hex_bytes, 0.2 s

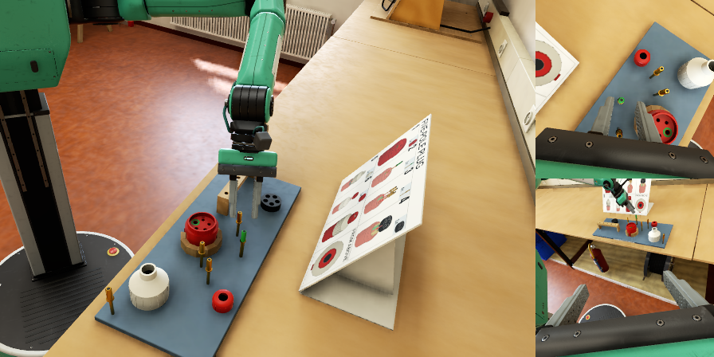R -637 286 533, 83 54 17, 18 4 -98, 110. L 21 524 580, 4 86 -51, -100 0 -8, 32. Camera 652, 8 60 80, 99 -13 0

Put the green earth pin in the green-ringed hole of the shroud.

8008008008008008000007E9800827800800800B63
